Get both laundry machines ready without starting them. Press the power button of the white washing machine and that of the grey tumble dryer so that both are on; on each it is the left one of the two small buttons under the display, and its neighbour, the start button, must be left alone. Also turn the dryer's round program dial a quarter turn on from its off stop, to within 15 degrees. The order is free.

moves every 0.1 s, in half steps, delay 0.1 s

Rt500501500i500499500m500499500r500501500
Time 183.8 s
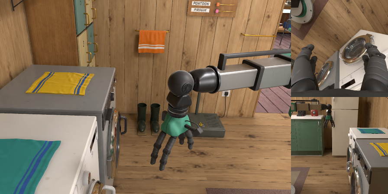C526 R531628409500600500430500428126t518426647i518574647m482574647r482426647e554566418

R488500506492500502500t500509500i500491500m500491500r500509500
R466498517482498504500t500512500i500488500m500488500r500512500
R443494535470498511500t500511500i500489500m500489500r500511500
R421486552458498517500t500508499i500490499m500490499r500510499
R414476564457500521500t500506500i500489500m500489500r500511500
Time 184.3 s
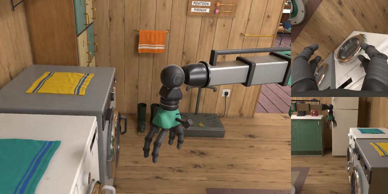C526 R521627413494598483431484429106t518439647i518561647m482561647r482439647e550566428

R412470568459502525500t500505500i500489500m500489500r500511500
R420464572465506527500t500506500i500488500m500488500r500512500
R426460578469508527500t500507500i500489500m500489500r500511500
R432458580473508527500t500508500i500496500m500496500r500504500
R436458584477510527500t500508500i500495500m500495500r500505500
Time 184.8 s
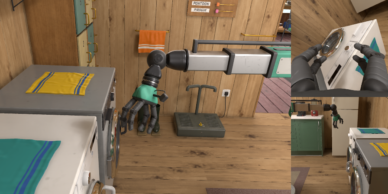C526 R498617432472583451438445444079t518449647i518544647m482544647r482456647e541566461

R442456585479512527500t500509500i500497500m500497500r500503500
R446456587481514526500t500501500i500492499m500492499r500508499
R450456591483514526500t500512499i500477496m500477496r500523496
R454456595485516526500t500502500i500497500m500497500r500503500
R460458595487516524500i500506501m500506501r500494501
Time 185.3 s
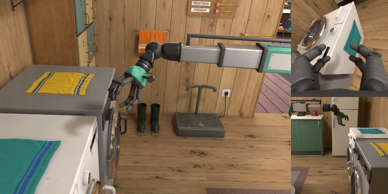C526 R482605457447562442449422463053t518461646i518530645m482530645r482470645e539566488

R464458597489516522500
R468458599489518522500
R472458601491518522500i500503500m500503500r500497500
R476460601493518522500
R481460603493518522500
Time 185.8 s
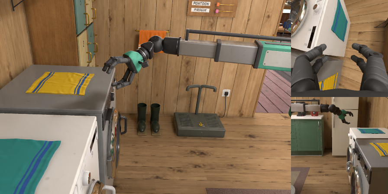C526 R473593484427543447462410479065t518459647i518540647m482540647r482460647e541566509

R487462604494520520500
R489464604494520518500
R493464604494520518500
R497464606494520518500
R501466606496522518500
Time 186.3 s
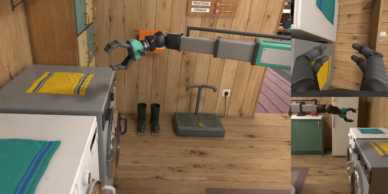C526 R469582514412526460476403490066t518459647i518541647m482541647r482459647e546566528

R503468608496522516500
R509468606496520516500
R513470608496522514500
R515472608496522514500
R519472606498522514500
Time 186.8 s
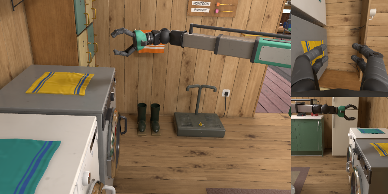C526 R471574544403512478489401497066t518459647i518541647m482541647r482459647e552566545

R523474605498522512500
R525476605498522512500
R522480589498520510500
R520486566498514506500
R513492538500508504500
